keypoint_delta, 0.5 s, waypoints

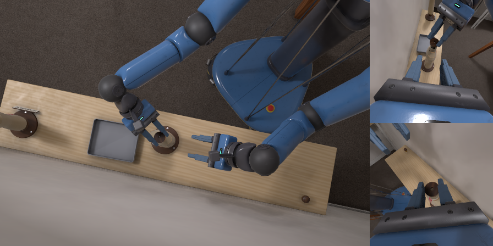R -79 1046 47, 52 64 -56, -73 0 -68, 32. L 32 991 15, -75 64 16, 20 0 98, 44. Base. Camera 1389, 0 100 9, 100 0 0

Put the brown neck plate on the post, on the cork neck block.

R499518503490501489511501509 L500500500500500500500500500 B500500500
